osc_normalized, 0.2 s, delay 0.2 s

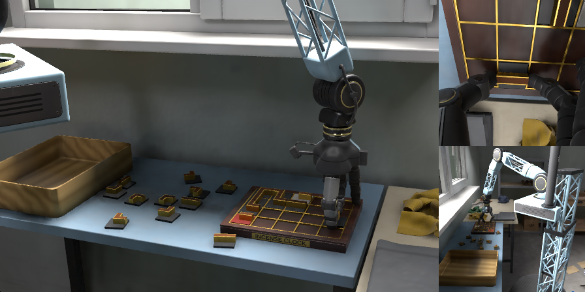R 742 -96 48, -1 -2 -100, 79 61 -2, 43, tips 0 -34 176, 30 99 175, 0 33 178, -30 99 175. Camera -61 -992 624, 47 82 -33, 86 -51 -3

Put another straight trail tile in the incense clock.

[0.001, 0.002, -0.002, 0.000, 0.000, 0.000, 0.38, 0.000, -0.015, 0.000, 0.000, 0.000, 0.000, 0.000, 0.016, 0.000, 0.000, 0.000, 0.000]
